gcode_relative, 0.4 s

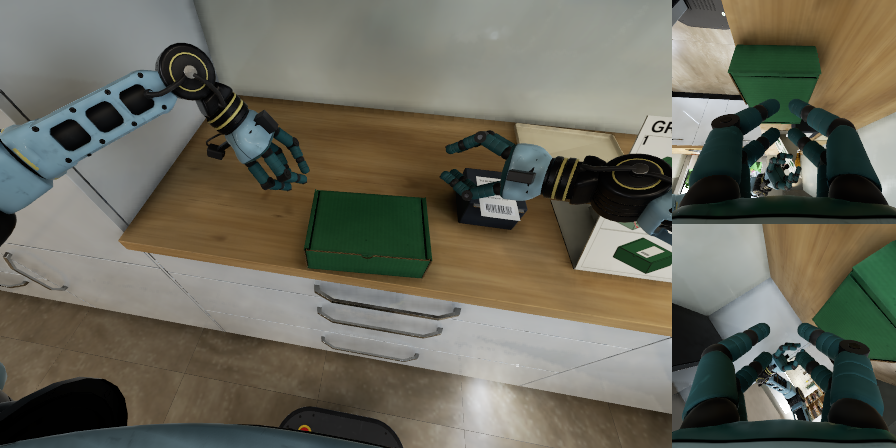R 542 -125 210, 44 84 -32, -55 -2 -83, 28, tips 19 -22 131, 19 22 131, -19 22 131, -19 -22 131. L 499 152 175, 5 -57 -82, 100 8 0, 8, tips 19 12 131, 19 -12 131, -19 -12 131, -19 12 131. Base. Head 10 54. Camera 127 12 562, 58 10 -81, 17 -99 0

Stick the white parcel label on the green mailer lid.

T1 G91 G1 X9.4 Y-47.5 Z-18.9 A-2.9 B-8.4 C-26.0 S27.4
T2 G91 G1 X0.0 Y0.0 Z0.0 A0.0 B0.0 C0.0 S8.6
